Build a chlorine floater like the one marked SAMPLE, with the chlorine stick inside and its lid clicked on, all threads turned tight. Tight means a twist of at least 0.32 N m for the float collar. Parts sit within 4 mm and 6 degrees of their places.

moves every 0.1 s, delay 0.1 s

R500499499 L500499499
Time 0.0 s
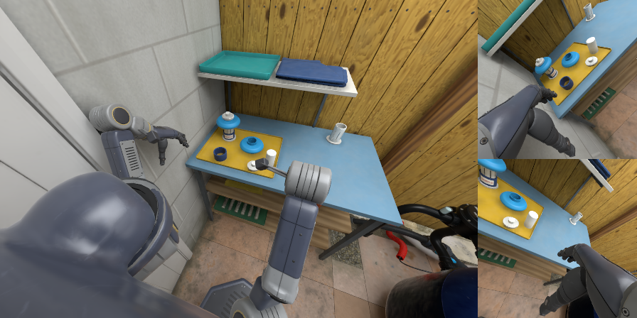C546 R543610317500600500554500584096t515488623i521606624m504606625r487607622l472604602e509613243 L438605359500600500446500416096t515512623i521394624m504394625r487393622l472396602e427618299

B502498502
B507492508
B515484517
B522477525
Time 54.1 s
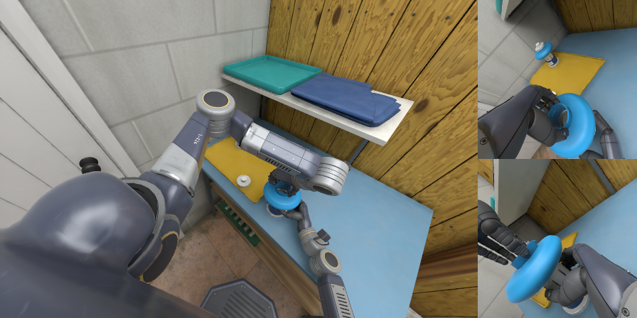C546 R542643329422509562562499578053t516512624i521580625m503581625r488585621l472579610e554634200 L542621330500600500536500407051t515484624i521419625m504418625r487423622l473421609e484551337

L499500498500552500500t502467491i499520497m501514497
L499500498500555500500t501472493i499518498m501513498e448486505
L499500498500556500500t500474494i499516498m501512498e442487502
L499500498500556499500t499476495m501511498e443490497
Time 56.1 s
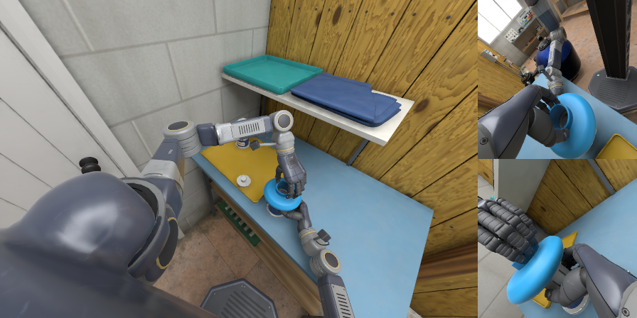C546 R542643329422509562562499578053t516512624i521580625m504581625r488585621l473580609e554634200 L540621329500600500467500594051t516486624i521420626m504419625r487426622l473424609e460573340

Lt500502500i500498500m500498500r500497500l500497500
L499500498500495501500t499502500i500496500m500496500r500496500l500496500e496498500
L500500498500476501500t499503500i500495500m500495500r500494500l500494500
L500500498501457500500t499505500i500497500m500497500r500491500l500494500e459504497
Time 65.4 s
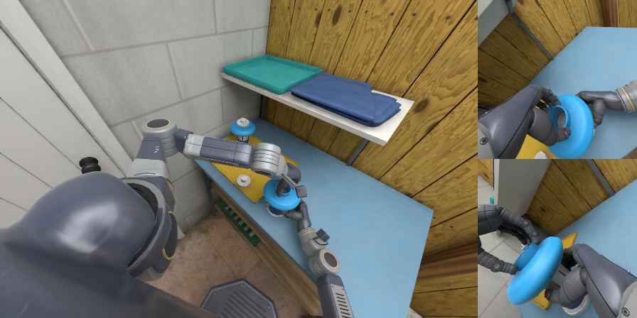C546 R542643329423510563564499577053t516512624i521580625m504580625r488584622l473579609e554634200 L542621328500600500417500444049t519484624i521423626m503419626r487425622l472425609e445570339

Lt500501500i500499500m500499500r500500501
Lt500502500i500498500m500498500r500498500l500498500
Lt499503500i500498500m500497500r500497500l500496500
Lt499504500i500497500m500497500r500496499l500495500
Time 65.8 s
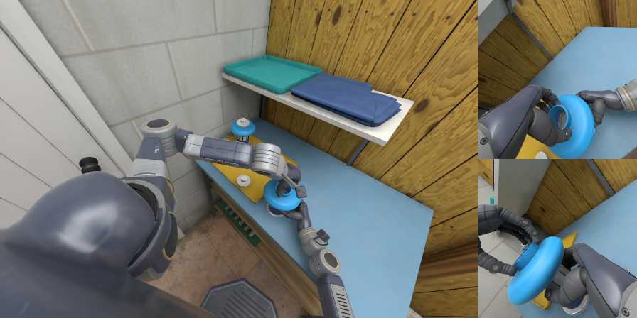C546 R542643329423510563563498577053t516512624i521580625m504580625r488585622l473579609e554634200 L542621328500600500416500445054t520487625i521420626m503417626r487423622l472424609e444570339

Lt498507500i500494500m500494500r500491500l501491500
Lt497505500i500494500m500497500
Lt497502500i500497500m500501500r500495500
L500499499t497500500i499500500
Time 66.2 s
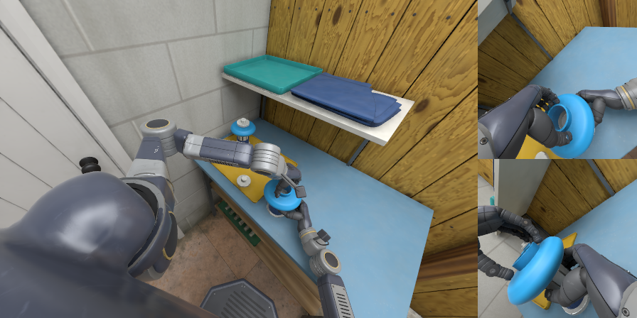C546 R543643329423510563563498578053t516512624i521580625m504580625r488585622l472579609e554634200 L542621328500600500416500445064t518492625i522414626m503412626r487415622l473416609e444570339

L500498499t498499500l500499500
L498490501500498500500i500501500
L495480504500495500500t500498500m500502499r500502500l500501500
L485479513500491500500t500490500i500509500m500510499r500510500l500506500e489487498
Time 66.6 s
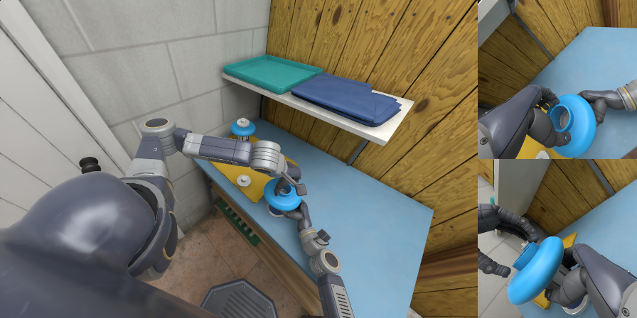C546 R543643329423510563563498578053t516512624i521580625m504580625r488585622l472579609e554634200 L541620329500600500417500444063t515492625i521414626m504414626r487414622l473414609e444570339

L474486524500487500500t500489500i500511500m500511500r500511500e476489494
L467498532500485500500t500499500i500500499m501500500r500505500e469497490
L465508534500486500500t501486498i500506499m501504499r500504500l500505500e468504487
L464514535501486500500t500497500i500504500m500503500e470507485
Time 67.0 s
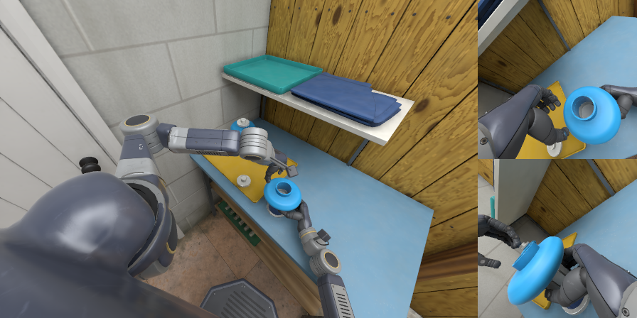C546 R543643329423510563563498578053t516512624i521580625m504580625r488585622l472579609e554634200 L530615341500600500430500429048t515484625i521421625m504421625r487423622l473420609e435566336

L465515534501486500500t500488498i500509499m500505499
L466518532500485500500t499503500i500500501m500500501
Rt501536491i500484497l499498500 L468522530500485500500i500499500m500500501
L474525525500487500500e487512489
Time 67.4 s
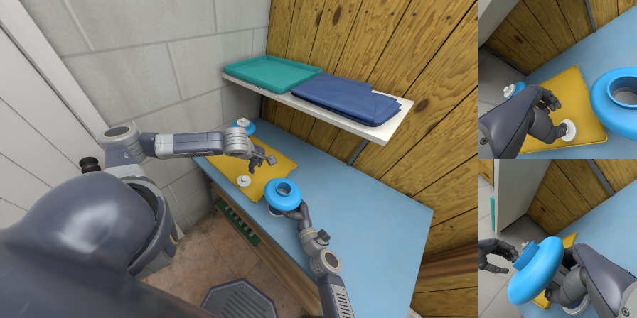C546 R543643329423510563563498578053t516512624i521580625m504580625r488585622l472579609e554634200 L515622356500600500447500415035t515476624i521427625m504425625r487426622l473424609e422570329

L482527518501491501500t500502501m500501500e493511493
Rl501497500 L489529511501495501500e496515494
L493529506e498516494
L495527503500499500500e500515495
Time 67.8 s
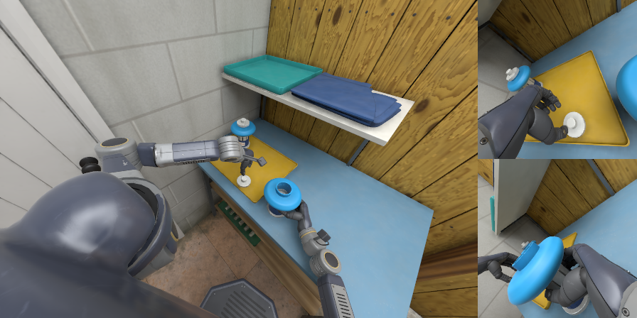C546 R543643329423510563563499578053t515512624i521580625m504580625r487585622l472579609e554634200 L508633363500600500457500410039t515480624i521426625m504426626r487426622l473424609e418576325

L498524500e502513497
L500517499
L500508499
L500503498
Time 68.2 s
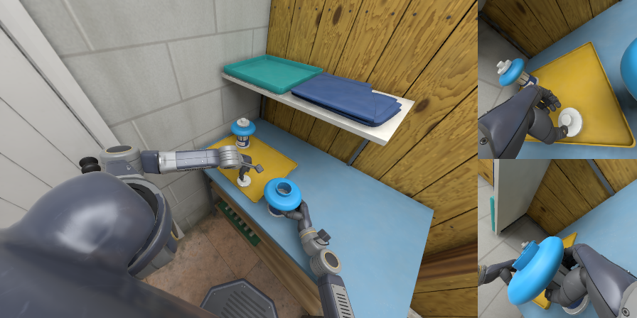C546 R543643329423510563563499578053t515512624i521580625m504580625r488585622l472579609e554634200 L507644364500600500458500409039t515480625i521426625m504426626r487426622l473424609e418582324

hold
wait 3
L501498499
hold
hold
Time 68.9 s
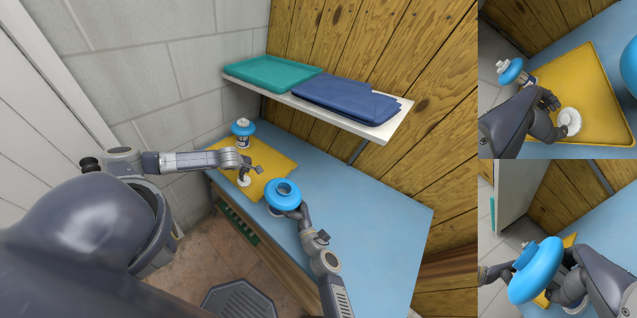C546 R543643329423510563563499578053t515512624i521580625m504580625r488585622l472579609e554634200 L507645364500600500458500409039t515480625i521426625m504426626r487426622l473424609e418582323

L501508498
L501516498t500495500i500503501m500505500r500505500l500504500
L501518498t500487500i500511501m500513500r500512500l500512500
L500515498t500487500i500512500m500513500r500512500l500512500
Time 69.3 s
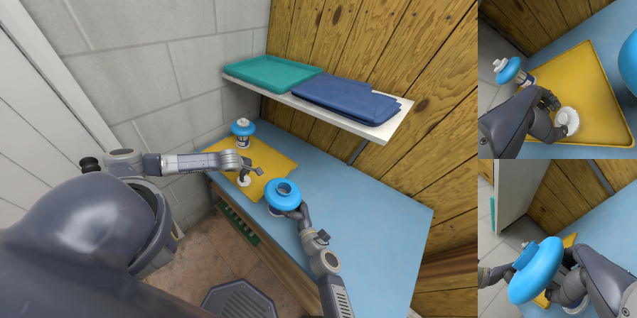C546 R543643329423510563563499578053t515512624i521580625m504580625r488585622l472579609e554634200 L507647364500600500458500409039t515480625i521426625m504426626r487426622l473424609e419584323

L500508498t500495499i500504499m500502499r500507500l500507500
Lt502482494i499508497m500505497r500503500l500503500
L500501499t504467485i499515494m500510495
Lt505460479i499521491m501514494
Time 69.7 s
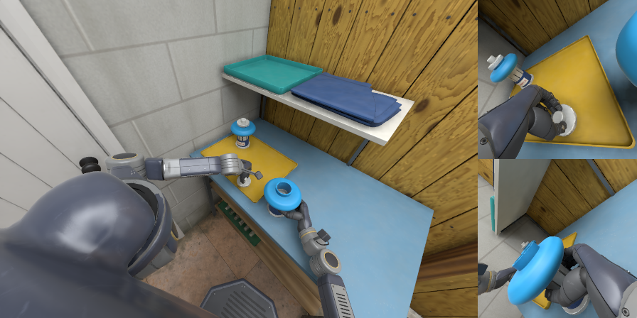C546 R543643329423510563563499578053t515512624i521580625m504580625r488585622l472579609e554634200 L507652364500600500458500409022t515472625i521435625m504434626r487438622l473436609e419587322

L500500499t503469486i499517494m501513495
L500500499500499500500
Lt503467483i500520492m501515494
Lt503463480i500523491m501516493
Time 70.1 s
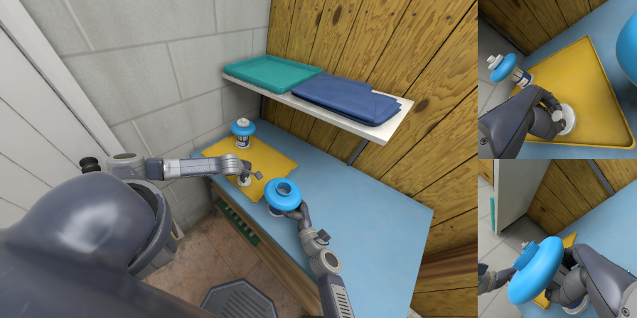C546 R543643329423510563563499578053t515512624i521580625m504580625r488585622l472579609e554634200 L507652364500600500458500409018t516467624i520435625m504433626r487439622l473437609e420587322

L500498499i499522491
L501487498e500491504
L501474498t503468484i497519493e499483507
L503460497t502475489i498515494m502515494e499479508
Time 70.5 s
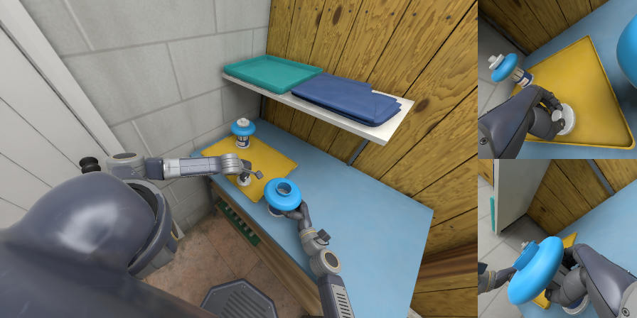C546 R543643329423510563563499578053t515512624i521580625m504580625r488585622l472579609e554634200 L507650363500600500459500409017t515466623i522436625m503432626r487439622l473437609e419586322

L504452495t502477491i499514495e500475509
L507450492t501477491m502514495e503472511
L512452488
L519456481t502472487i498516494m501515494
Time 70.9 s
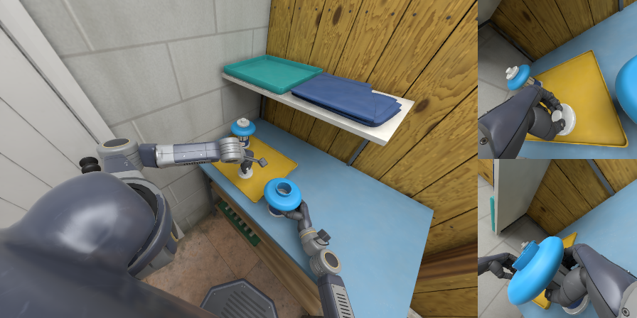C546 R543643329423510563563499578053t515512624i521580625m504580625r488585622l472579609e554634200 L509631362500600500459500409018t515467623i522437625m504432626r487439622l473437609e419576326

L524462475t503467484i498518493m501517493
L529470470t504464481i498520492m501518492e531485519
L533478467e540487520
L536485465e546490519
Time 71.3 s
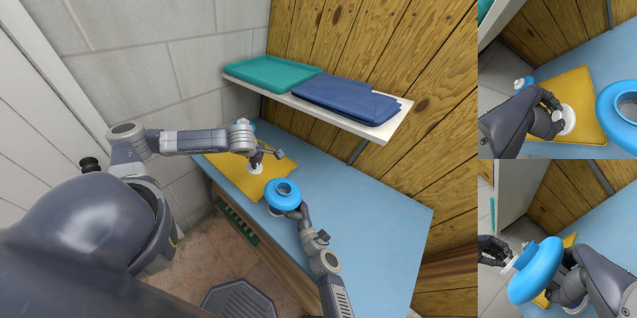C546 R543643329423510563563499578053t515512624i521580625m504580625r488585622l472579609e554634200 L519615352500600500459500409017t515466623i522437625m503432626r487439622l473437609e428568333

L537489464t504465482e548493517
L536490465e551493513
L533493467e548496509
L525498474e539497504
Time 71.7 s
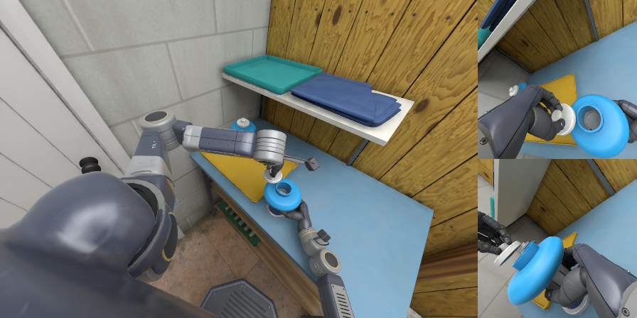C546 R543643329423510563563499578053t515512624i521580625m504580625r488585622l472579609e554634200 L534610337500600500459500409017t515466623i522437625m503432626r487439622l473437609e449564340

L516504483t503468485i498519493
L508505492t502472488i498517494m502517493
L502504497t501478491i498514495m502515494
L499502498
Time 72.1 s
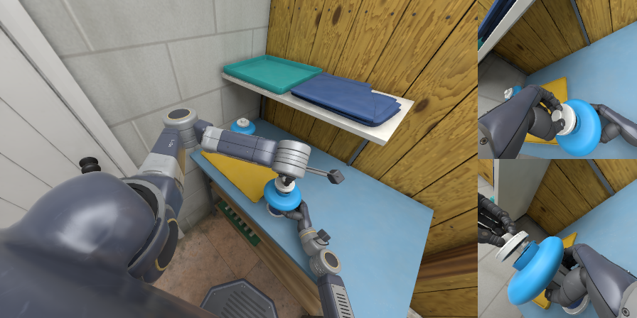C546 R542643329423510563563499578053t515512624i521580625m504580625r488585622l472579609e554634200 L542610330500600500459500409017t515466623i522437625m503432626r487439622l473437609e461564341

Li499513495
L500500499
Lt502476490
hold
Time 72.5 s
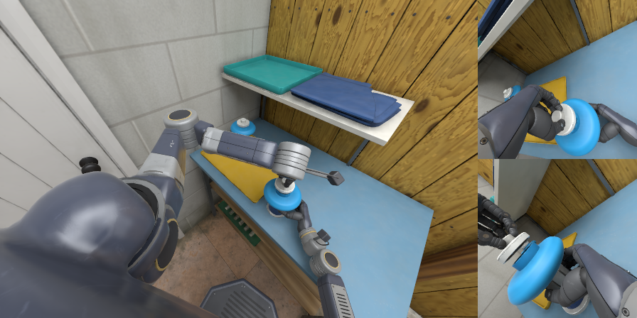C546 R543643329423510563563499578053t515512624i521580625m504580625r488585622l472579609e554634200 L542611329500600500459500409018t515467623i522437625m504432626r487439622l473437609e461565341

hold
L500500499
L500502498
L500504497
L501505497
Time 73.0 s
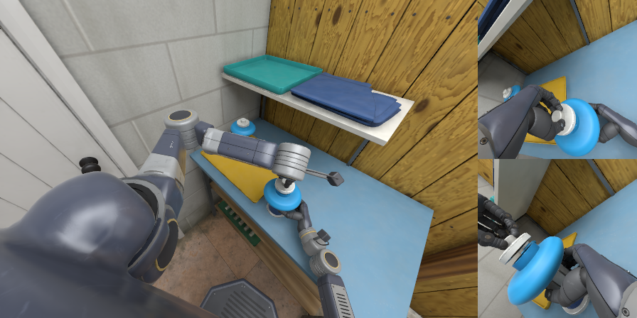C546 R543643329423510563563499578053t515512624i521580625m504580625r488585622l472579609e554634200 L542612329500600500459500409018t515467623i522437624m504432626r487439622l473437609e461565341

L501505498
L500505498
L499505498
L499505499
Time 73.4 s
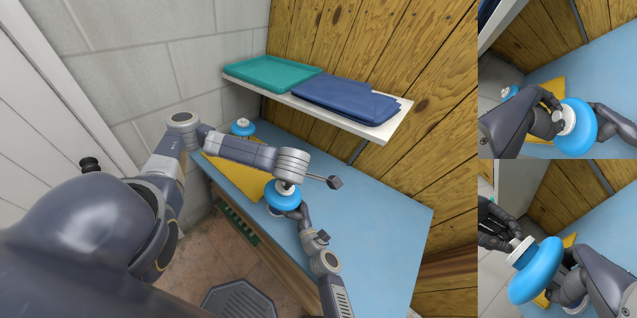C546 R542643329423510563563499578053t515512624i521580625m504580625r488585622l472579609e554634200 L542614329500600500459500409018t515467623i522437624m504432626r487439622l473437609e462567341

L500505499
L500505499
L500505499
L499507499t504471487i498515495m501516493
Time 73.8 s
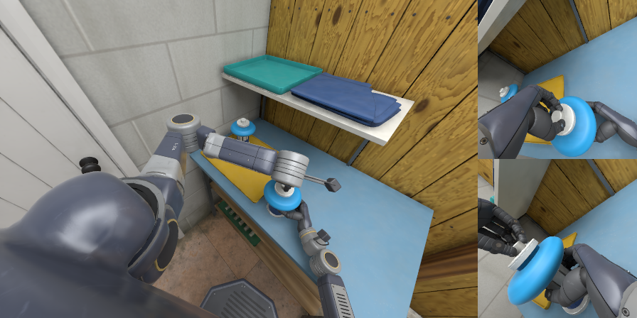C546 R543643329423510563563499578053t515512624i521580625m504580625r488585622l472579609e554634200 L542616329500600500458500409018t515468623i522438624m504433625r487439622l473437609e462568341

L499509499t504467484i498516494m501517493
L499510499t505463482i498519493m501518493
L499512500
Rt502537491i500483498r501494499l500496501 L499514500t506462479i499519492m500514495
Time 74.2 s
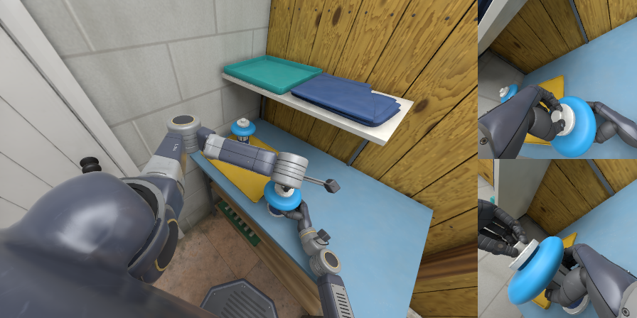C546 R543643330423510563563498578053t515512624i521580625m504580625r488585622l472579609e554634201 L543617329501600501458501409017t515467623i521438624m504433625r487439622l473437609e462569341

R500500500500500500500 L500500500500500500500
L500499500499500501500
Ri500482497l500498500
hold
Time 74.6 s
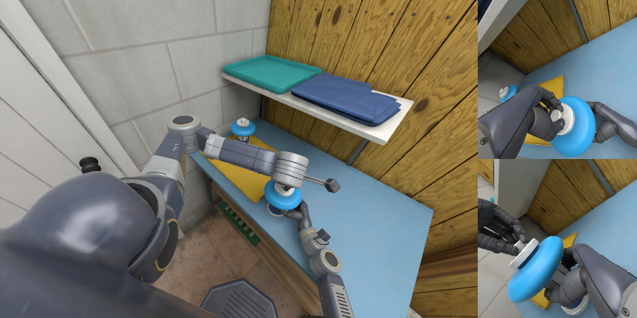C546 R543643330423510563563498578053t517512624i521580626m504580625r488585621l472579610e554634201 L543617329500600501458501409015t515465622i523439624m503431625r487439622l473437609e461569341

Lt506464481
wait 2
L499498500
L499496500
L499495499
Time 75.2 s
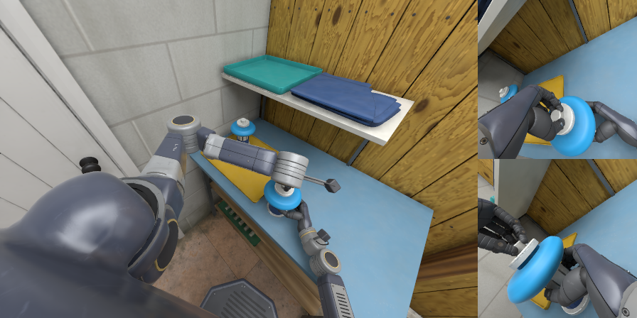C546 R543643329423510563563498578053t517512624i522580625m504580625r488585621l472579609e554634201 L542617329500600501458501409015t515465622i523439624m503431625r487439622l473437609e462569341

hold
Rt499537490l500498500 Lt505465482m502518494
hold
Rt499532493i499485498m500491498r500495500 L500497499t504470486i497515494m501515495
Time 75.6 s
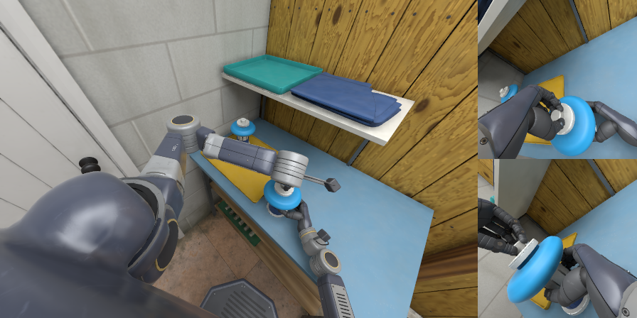C546 R542643329423510563563498578053t517512624i522580625m504580625r488585621l473579609e554634200 L542616329500600500458500409015t515465623i523439624m504430626r487439622l473437609e461569341

Rt499513498i500494499m500496499r500498500l500499500 L500498499t502487495i498507498m500507498
Rt500499500i500501500m500501500r500501500l500501500 Lt500501500i500499500m499500500
Rt500498500i500502500m500502500r500502500l500502500 L499499499t500502500i501498500m500498500r500498500l500498500
Rt500498500i500503500m500503500r500503500l500504500 Lt500502500i501497500m500497500r500496500l500496500
Rt500497500i500504500m500504500r500504500l500504500 Lt500502499i501496500m500496500r500495500l500495500
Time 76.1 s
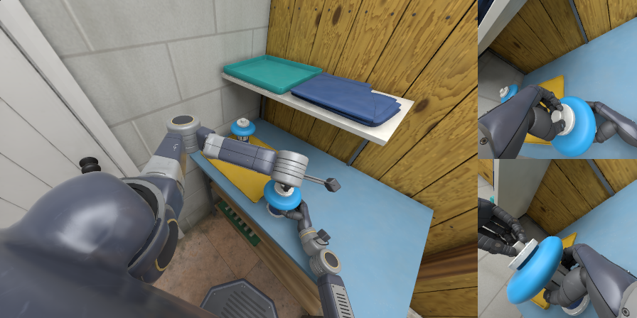C546 R543643329423510563563498578058t517509624i521582625m504581625r488586621l473580609e554634200 L542616329500600500458501409020t515468623i523437624m503429626r487439622l473437609e461569341

Rt499491500i500510500m500510500r500510500l500509499 L500499499t500513500i500489500m501491499r500489500l500488500
Rt499485500i500517500m500517500r500513500l499515497 L500489499t500516500i498490500m501494499r500489500l500488500
Rt499489500i500512500m500512500 L499477498t500513501i498493501m501499500r500490500e502487501
Rt499495500 L494465494t500504501i498497501e501481501
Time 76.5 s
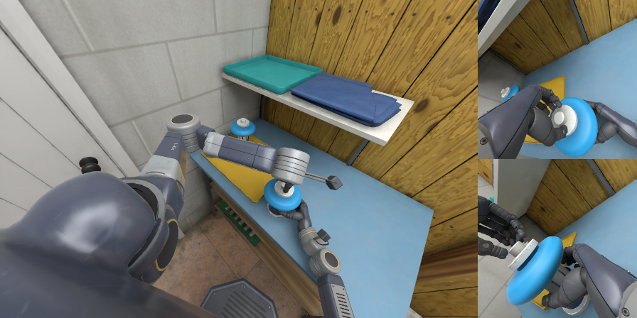C546 R543643329423510563563499578084t516497625i522597626m504596626r488598622l472594607e554634200 L542613329500600500459500409043t515482623i523426625m503421625r487426622l472423609e462568341

R500499498r500499500l500503499 L488457488m500502500e499477501
R508498492 L482457483e493464500
R519497483 L478462479e488451497
R530496474 L480471481e487454494
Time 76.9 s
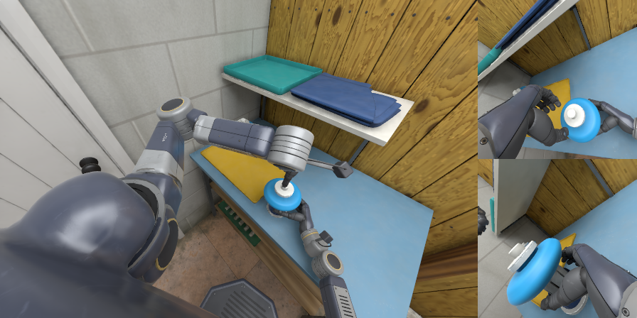C546 R545643327423510563563499578089t515495625i522599626m504598626r488599621l472599605e555634199 L536596324501600501458501409044t515483624i522424625m504424625r487423622l473422609e460557341

R537495469 L486479485499500501500e489465493
R540493467 L493488492e494480495
R539489468 L497496497e497493498
R530487475
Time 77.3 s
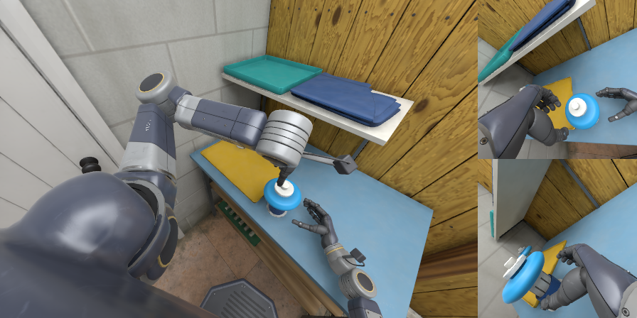C546 R559641316423510563563499577089t515495625i522599626m504598626r488599621l472598605e563630189 L531588319500600500458500409044t515483624i522424625m504424625r487423622l473421609e456541339

R519488483
R510492491
hold
R499499499
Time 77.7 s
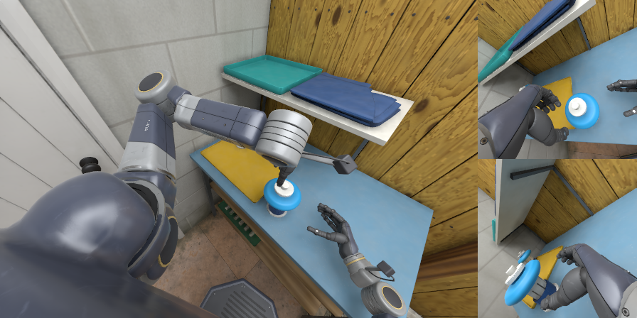C546 R569636308423510563563498577089t515495625i522599626m504598626r488599621l472598605e567627182 L531588319500600500458500409044t515483624i522424625m504424625r487423622l473421609e455541339

hold
hold
hold
hold
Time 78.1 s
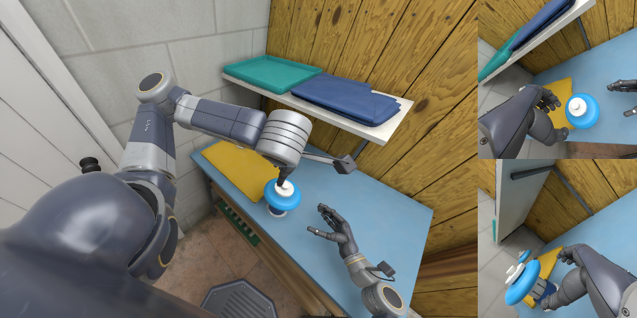C546 R569636308423510563563498578089t515495625i522599626m504598626r488599621l472598605e567627182 L531588319500600500458500409044t515483624i522424625m504424625r487423622l473421609e455541339

L499500499
hold
hold
hold
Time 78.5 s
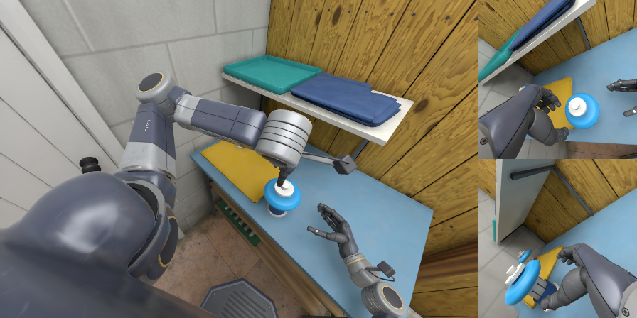C546 R569636308423510563563499578089t515495625i522599626m504598626r488599621l472598605e567627182 L531588319500600500458500409044t515483624i522424625m504424625r487423622l473421609e455541339

done
